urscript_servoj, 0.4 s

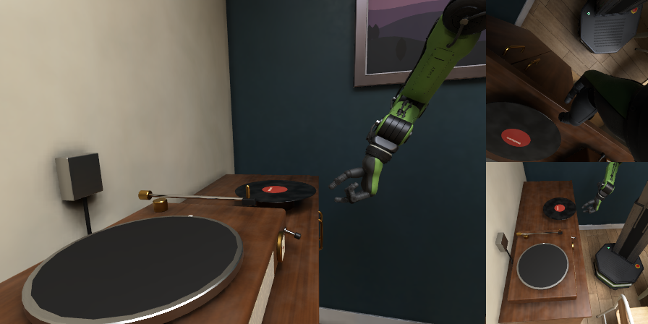R joints -43 40 131 -67 -107, 274 -376 956, 73 -57 -38, -27 28 -92, 13, tips 15 27 124, 15 67 126, 6 44 74, -10 40 66. Torso joints 864. Camera 846 125 1172, -47 -87 -16, -87 48 -5
servoj([-0.7513, 0.6957, 2.2840, -1.1760, -1.8693])
rq_move(221)
set_thumb([0.015, 0.027, 0.124])
set_index([0.015, 0.067, 0.126])
set_middle([0.006, 0.044, 0.074])
set_ring([-0.010, 0.040, 0.066])
set_torso([0.864])

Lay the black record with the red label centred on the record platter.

servoj([-0.7247, 0.6967, 2.2593, -1.1954, -1.9044])
set_thumb([0.015, 0.027, 0.125])
